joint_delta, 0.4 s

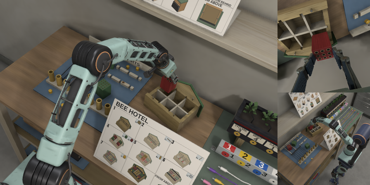R joints -13 47 -23 80 23 27 -4, 752 -52 180, 49 -11 -86, 22 98 0, 55. Torso joints 448. Base. Camera -166 -344 1201, 57 27 -78, 53 -84 9

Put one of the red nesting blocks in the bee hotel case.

R505514510505504480497490 B500500500
